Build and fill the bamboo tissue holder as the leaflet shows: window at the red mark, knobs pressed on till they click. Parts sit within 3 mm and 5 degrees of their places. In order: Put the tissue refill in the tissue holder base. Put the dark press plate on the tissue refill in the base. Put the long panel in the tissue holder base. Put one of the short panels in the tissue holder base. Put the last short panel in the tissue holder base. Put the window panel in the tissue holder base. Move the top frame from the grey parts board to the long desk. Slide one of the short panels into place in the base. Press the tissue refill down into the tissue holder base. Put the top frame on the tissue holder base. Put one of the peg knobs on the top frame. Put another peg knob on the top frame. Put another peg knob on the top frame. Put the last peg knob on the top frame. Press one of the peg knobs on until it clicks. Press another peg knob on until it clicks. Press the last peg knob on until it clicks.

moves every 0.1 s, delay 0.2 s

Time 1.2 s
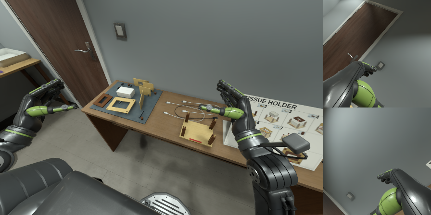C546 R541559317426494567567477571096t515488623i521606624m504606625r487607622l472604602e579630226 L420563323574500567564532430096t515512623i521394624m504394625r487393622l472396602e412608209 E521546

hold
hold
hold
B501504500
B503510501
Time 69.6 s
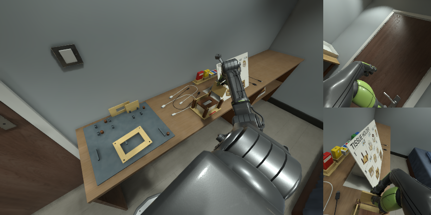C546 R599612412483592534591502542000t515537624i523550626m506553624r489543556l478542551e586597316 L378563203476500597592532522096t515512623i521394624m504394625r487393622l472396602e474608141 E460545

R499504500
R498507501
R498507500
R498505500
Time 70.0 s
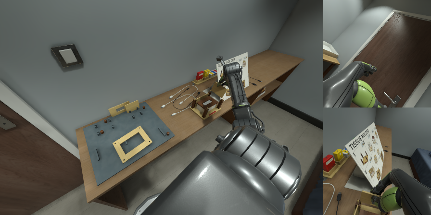C546 R600613412481591538590501543000t515537624i523550626m506553624r489543556l478542551e586600313 L378563203476500597592532523096t515512623i521394624m504394625r487393622l472396602e474608141 E460545

hold
hold
hold
R499499500
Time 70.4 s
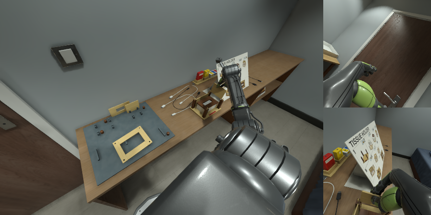C546 R599615412482591538590501543000t515537624i524550626m506553624r489543556l478542551e585601312 L378563203476500597592532522096t515512623i521394624m504394625r487393622l472396602e474608141 E460545

R499500501500498499500
R499502501
R499503500
R499503499501500500500
R500502499
R500501499
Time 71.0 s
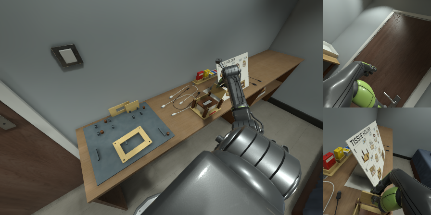C546 R599616412482591537590500544000t515537624i524550626m506553624r489543556l478542551e585602312 L378563203476500597592532522096t515512623i521394624m504394625r487393622l472396602e474608141 E460545

R499501499
R499502500
R499503500
R498503500
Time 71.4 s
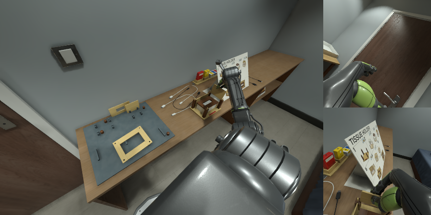C546 R600617412481590538590500545000t515537624i524550626m506553624r489543556l478542551e585603311 L378563203476500597592532522096t515512623i521394624m504394625r487393622l472396602e474608141 E460545

R498503501
R498502501
hold
hold
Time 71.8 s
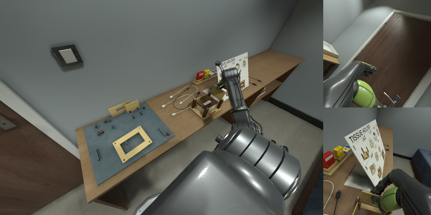C546 R600619412482590538590500544000t515537624i524550626m506553624r489543556l478542551e585603310 L378563203476500597592532522096t515512623i521394624m504394625r487393622l472396602e474608141 E460545

hold
R498503501498500499500
R497508502497500497500
R496514503497500497500
R497520502497500498500e499501500
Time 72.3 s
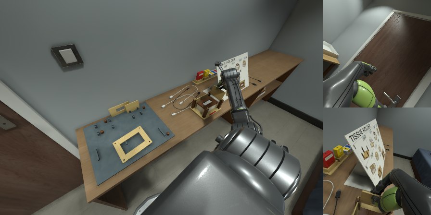C546 R600620412482591537590500544000t515537624i524551626m506553624r489543556l478542551e585603311 L378563203476500597592532522096t515512623i521394624m504394625r487393622l472396602e474608141 E460545

R498524501
R499525500
R499522500
R498516500
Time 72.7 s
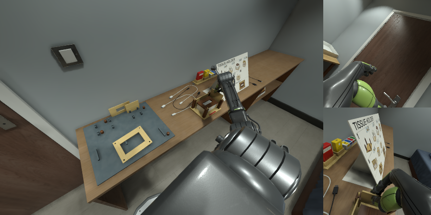C546 R599628413485593534590499545000t515537624i524551626m506553624r489543556l478542551e584604311 L378563203476500597592532522096t515512623i521394624m504394625r487393622l472396602e474608141 E460545

R498510500
R499505500
R499501500
hold
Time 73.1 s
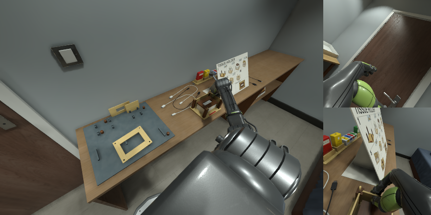C546 R599636413485593534590499545000t515537624i524551626m506553624r489543556l478542551e582606310 L378563203476500597592532522096t515512623i521394624m504394625r487393622l472396602e474608141 E460545

hold
Rt503511497i500498499m499495498
Rt501504499i500499500m500498499
Rt500499500i500501501m500501500
Rt500497500i500504501m500503500
Rt500495500i500507502m500505500
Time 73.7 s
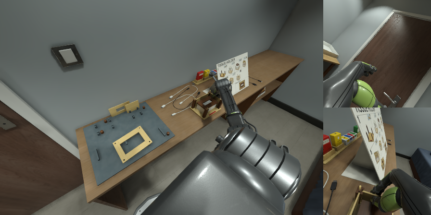C546 R599637413485593534590499544000t515537624i524550626m506553624r489543556l478542551e582607310 L378563203476500597592532522096t515512623i521394624m504394625r487393622l472396602e474608141 E460545

Rt501493500i500512500m500509501r500499504l501498503
Rt501496500i500513500m500506501l501497504
Rt500499500i500510500m500504501r500498507l500499504
Ri500502499r500500504l500499502
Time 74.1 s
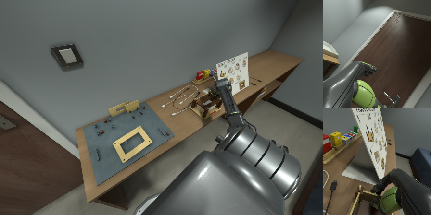C546 R599637413485593534590499544011t515532624i524557627m506558624r490542556l478542551e582607310 L378563203476500597592532522096t515512623i521394624m504394625r487393622l472396602e474608141 E460545

Rt500501500r500500504l500500502
R499497500t500501500r500500502
R499487500r500500502l501500502
R499477501r500500502
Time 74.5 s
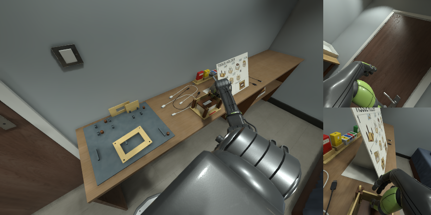C546 R599637413485593534590499544017t515531624i523563626m506562625r490541563l478540556e582607310 L378563203476500597592532522096t515512623i521394624m504394625r487393622l472396602e474608141 E460545

R498481501l501500502
R498492500r500499501
Rl500500502
hold
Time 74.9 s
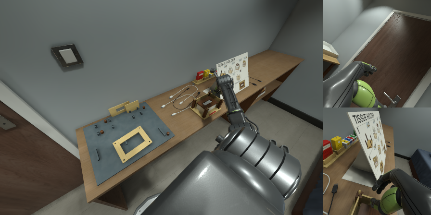C546 R599630413485593534590499544016t515531624i523563625m506562625r490541565l479539558e583605311 L378563203476500597592532523096t515512623i521394624m504394625r487393622l472396602e474608141 E460545

R498498500t500498500i500502500m500502500
R494492499500498499500
R487486499500496499500
R471489497500491499500e502501497
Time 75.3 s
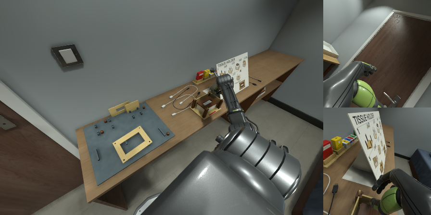C546 R598630413485593534589499545018t515530624i523564625m506563625r490540566l478539560e583605311 L378563203476500597592532522096t515512623i521394624m504394625r487393622l472396602e474608141 E460545

R455494496500485499500e500504495
R449498495499483499500e498506495
R448498495499482499500
R448498495499482499500
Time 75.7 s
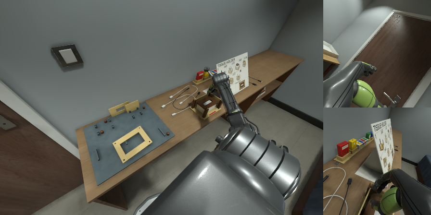C546 R584626411481593531581497559020t515529624i523565626m506564625r490540566l478539560e583606309 L378563203476500597592532522096t515512623i521394624m504394625r487393622l472396602e474608141 E460545

R447497495500482499500
R448498495500483498500
R447498495500483499500
R447498495500482499500e494499506
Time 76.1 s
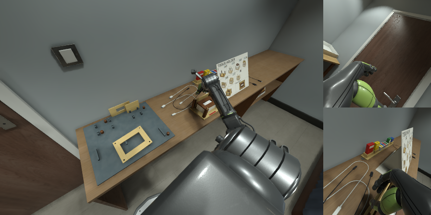C546 R562625409476594525563496578020t515529624i523565626m506564625r490540566l478539560e581608309 L378563203476500597592532523096t515512623i521394624m504394625r487393622l472396602e475608141 E460545

R448499495500482499500e494498508
R449498495500482499500
R448498495501482499500
R448498495501483499500
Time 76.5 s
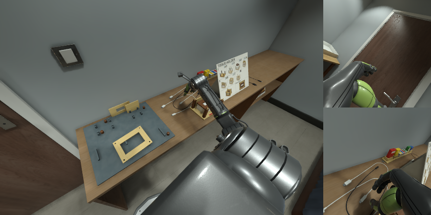C546 R540625407473595518541495591020t515529624i523565626m506564625r490540566l478539560e578608312 L378563203476500597592532523096t515512623i521394624m504394625r487393622l472396602e475608141 E460545

R448499495500483499500
R448499496500483499500
R448499496500483499500
R449499495500483499500
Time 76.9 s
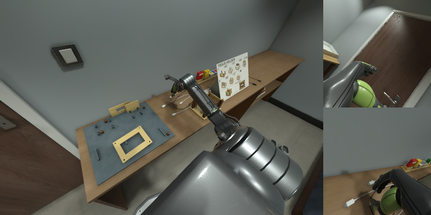C546 R518625404471595511516493599020t515529624i523565626m506564625r490540566l478539560e572608316 L378563203476500597592532523096t515512623i521394624m504394625r487393622l472396602e475608141 E460545

R450499495500483499500
R451499495500483499500
R451499495500483499500
R451499495499484499500
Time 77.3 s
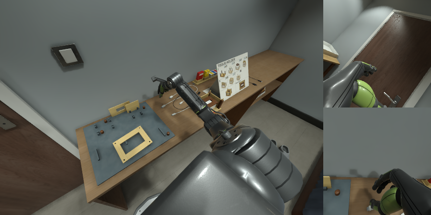C546 R496625402472596504490493599020t515529624i523565626m506564625r490540566l478539560e562608322 L378563203476500597592532523096t515512623i521394624m504394625r487393622l472396602e475608141 E460545

R451499496499484498500
R452499496499484498500
R452499495499484498500
R453499495498484499500
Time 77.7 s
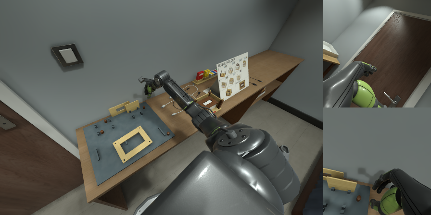C546 R475625400475597495466495594020t515529624i523565626m506564625r490540566l478539560e549605328 L378563203476500597592532523096t515512623i521394624m504394625r487393622l472396602e475608141 E460545

R456500495499485499500
R470504497500490499500
R486509499
R498507500500499500500
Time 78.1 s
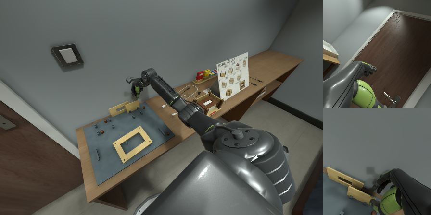C546 R456625398479597488445498584020t515529624i523565626m506564625r490540566l478539560e534600332 L378563203476500597592532523096t515512623i521394624m504394625r487393622l472396602e475608141 E460545

hold
R501499500
hold
hold
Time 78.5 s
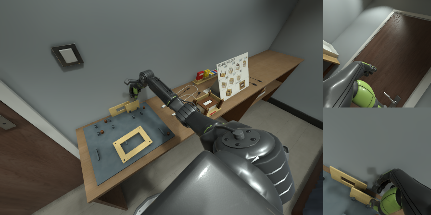C546 R454627398480597488444499583020t515529624i523565626m506564625r490540566l478539560e530600332 L378563203476500597592532522096t515512623i521394624m504394625r487393622l472396602e475608141 E460545

hold
R501499499
R502499499
hold
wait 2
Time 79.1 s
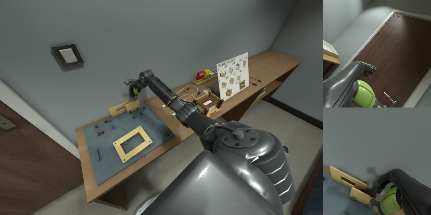C546 R455627398480597488444499583020t515529624i523565626m506564625r490540566l478539560e531600332 L378563203476500597592532522096t515512623i521394624m504394625r487393622l472396602e475608141 E460545

R499512502
R498524503499500500500
R499526502
R500519501
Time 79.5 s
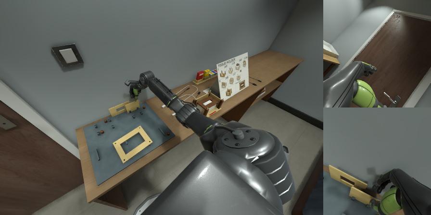C546 R454631398480597487444499583020t515529624i523565626m506564625r490540566l478539560e530600332 L378563203476500597592532522096t515512623i521394624m504394625r487393622l472396602e475608141 E460545

R501511500
R500503499
hold
hold
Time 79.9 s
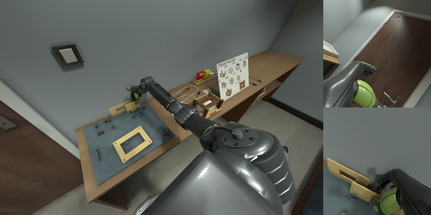C546 R454638399480597487444500583020t515529624i523565626m506564625r490540566l478539560e529602330 L378563203476500597592532522096t515512623i521394624m504394625r487393622l472396602e475608141 E460545

Rt500506500i500495500m500495500
hold
Ri500494500m500495500
Rt500505500i500494500m500495500
Rt500504500i500494500m500495500
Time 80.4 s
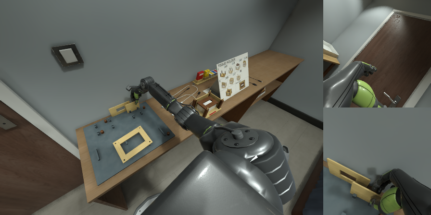C546 R454638398480597487444499583013t515533624i524561626m506561625r490540566l478539560e529602330 L378563203476500597592532522096t515512623i521394624m504394625r487393622l472396602e475608141 E460545

Rt500505500i500494500m500495500
Rt500505500i500494500m500495500
Rt500503499i500498499m500499499
Rt501508497i499496498m500497498r500500498l501500498
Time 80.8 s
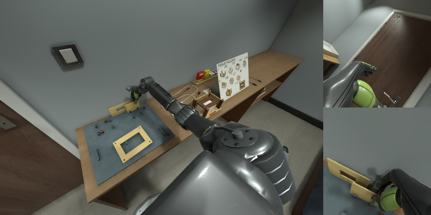C546 R454638398480597487444499583002t515538625i524555626m506555626r490540566l478539560e529602330 L378563203476500597592532522096t515512623i521394624m504394625r487393622l472396602e475608141 E460545

Rt502514494i498494496m500495496r500500497
Rt502515494l501500497
Rt502517495i498493497m499494498r500500497
R500498500t502515495i498491497m499493498r500500497l501500498
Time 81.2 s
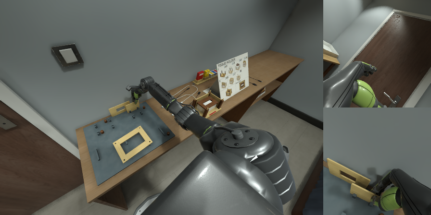C546 R454638399479597487444499583000t515538625i524552626m507553625r490540564l479539558e529602330 L378563203476500597592532522096t515512623i521394624m504394625r487393622l472396602e475608141 E460545

R500493500l500500498
R501487500r500500497l500500498
R501481500
R500479500r500501497l500501498
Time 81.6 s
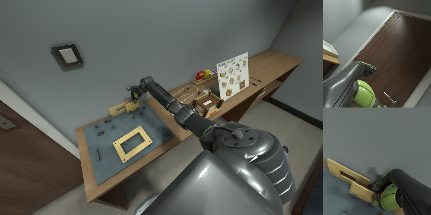C546 R454637398480597487444500583000t515539624i524553626m506554625r490540561l479540555e529602330 L378563203476500597592532522096t515512623i521394624m504394625r487393622l472396602e475608141 E460545

R500486500
hold
Rr500501498l500501498
hold
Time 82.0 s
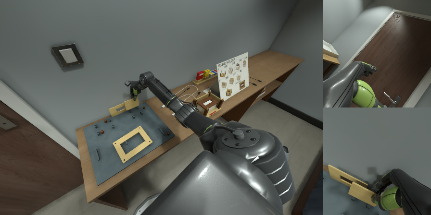C546 R454630399480597487444499583000t515539624i524553626m507554626r490540558l478540553e529600332 L378563203476500597592532522096t515512623i521394624m504394625r487393622l472396602e475608141 E460545

R502497500
R507491499501502500500r500502499
R516485497501506501500
R530483495502512501500
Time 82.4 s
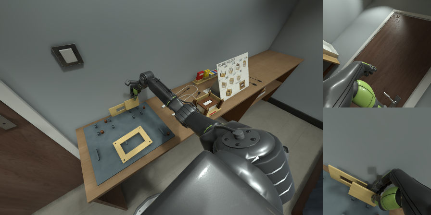C546 R455629399480597487444499583000t515539624i524553626m507554626r490541556l478541551e530600332 L378563203476500597592532522096t515512623i521394624m504394625r487393622l472396602e475608141 E460545

R542483494503516501500
R547483494504518502500
R548483493503518502500
R547485493502518501500
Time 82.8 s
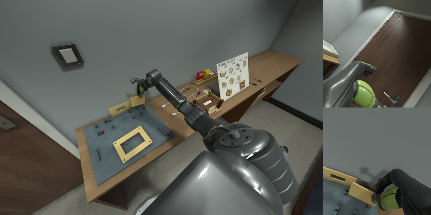C546 R468622397476597495461495592000t515539624i524553626m507554626r490543556l478541551e541604330 L378563203476500597592532522096t515512623i521394624m504394625r487393622l472396602e475608141 E460545

R547486494502519501500
R547488494502519501500
R548489493502519500500
R548491493501519500500
